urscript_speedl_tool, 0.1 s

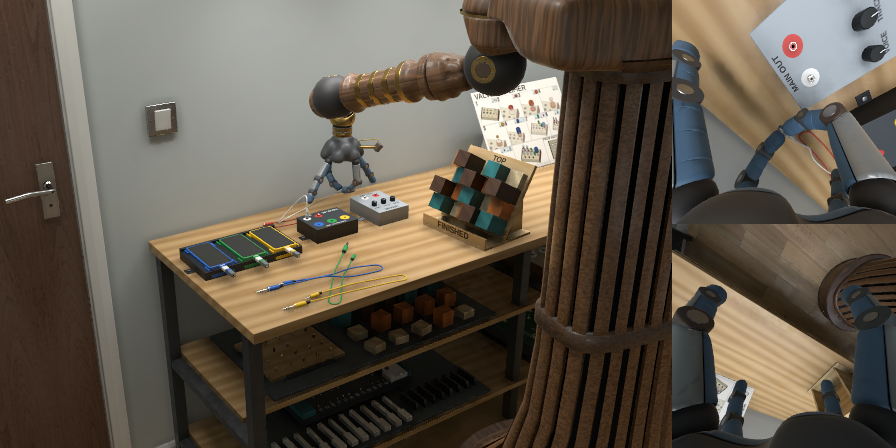R 885 654 2239, 0 100 0, -93 0 -38, 195, tips 0 -110 179, 109 0 179, 0 109 179, -109 0 179. L 11 885 2321, -1 100 -2, 70 -1 -72, 4, tips 0 12 162, 135 0 166, 0 -12 161, -136 0 166. Base. Camera 938, 0 39 92, 100 1 0

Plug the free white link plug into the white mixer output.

speedl(in_tool([0.000, 0.000, 0.000, 0.00, 0.00, 0.00]), a=5) # right
rq_move(0) # right
set_thumb([0.000, 0.000, 0.000]) # right
set_index([0.000, 0.000, 0.000]) # right
set_middle([0.000, 0.000, 0.000]) # right
set_ring([0.000, 0.000, 0.000]) # right
speedl(in_tool([0.191, 0.092, -0.087, -0.07, -0.24, -0.90]), a=5) # left
rq_move(255) # left
set_thumb([0.000, 0.000, 0.000]) # left
set_index([0.000, 0.000, 0.000]) # left
set_middle([0.000, 0.000, 0.000]) # left
set_ring([0.000, 0.000, 0.000]) # left
set_base([0.000, 0.000, 0.00])
